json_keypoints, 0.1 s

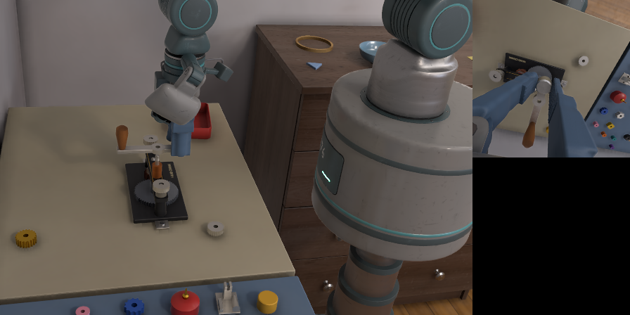R 469 119 126, 0 0 -100, -11 99 0, 25. Base. Camera 523 991 652, -15 -84 -52, -99 11 10
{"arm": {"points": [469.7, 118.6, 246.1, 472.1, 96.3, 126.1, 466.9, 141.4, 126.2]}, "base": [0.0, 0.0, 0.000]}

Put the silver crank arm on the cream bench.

{"arm": {"points": [470.6, 164.2, 230.1, 472.2, 147.7, 110.2, 468.3, 179.7, 110.0]}, "base": [0.3, 0.0, 0.000]}
